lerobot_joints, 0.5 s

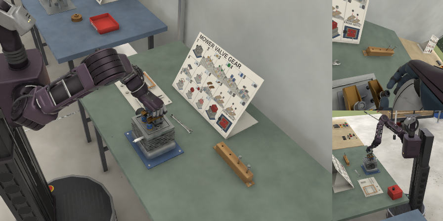R joints 131 17 -140 120 79 -67 134, 476 -112 191, 1 -1 -100, 78 -63 1, 8, tips 14 24 90, 15 54 92, 6 36 62, -8 33 53, -18 33 47. Torso joints 651. Base. Camera 269 -965 1080, 20 68 -70, 96 -27 1
{"j1.pos": 131.0, "j2.pos": 17.5, "j3.pos": -140.2, "j4.pos": 119.9, "j5.pos": 78.8, "j6.pos": -67.1, "j7.pos": 134.3, "grip.pos": 10, "thumb_x.pos": 14.4, "thumb_y.pos": 24.3, "thumb_z.pos": 90.1, "index_x.pos": 14.5, "index_y.pos": 54.3, "index_z.pos": 91.6, "middle_x.pos": 5.6, "middle_y.pos": 36.0, "middle_z.pos": 61.7, "ring_x.pos": -8.0, "ring_y.pos": 33.4, "ring_z.pos": 53.0, "little_x.pos": -18.4, "little_y.pos": 33.3, "little_z.pos": 47.1, "t1.pos": 651.3, "forward.pos": 0.0, "left.pos": 0.0, "turn_left.pos": 0.0}

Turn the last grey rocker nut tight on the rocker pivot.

{"j1.pos": 119.6, "j2.pos": 47.5, "j3.pos": -126.2, "j4.pos": 123.4, "j5.pos": 64.2, "j6.pos": -46.2, "j7.pos": 63.4, "grip.pos": 11, "thumb_x.pos": 14.4, "thumb_y.pos": 24.2, "thumb_z.pos": 90.1, "index_x.pos": 14.3, "index_y.pos": 54.3, "index_z.pos": 91.5, "middle_x.pos": 5.6, "middle_y.pos": 36.2, "middle_z.pos": 62.0, "ring_x.pos": -8.0, "ring_y.pos": 33.3, "ring_z.pos": 55.4, "little_x.pos": -17.5, "little_y.pos": 32.7, "little_z.pos": 49.5, "t1.pos": 652.3, "forward.pos": 0.0, "left.pos": 0.1, "turn_left.pos": 0.0}
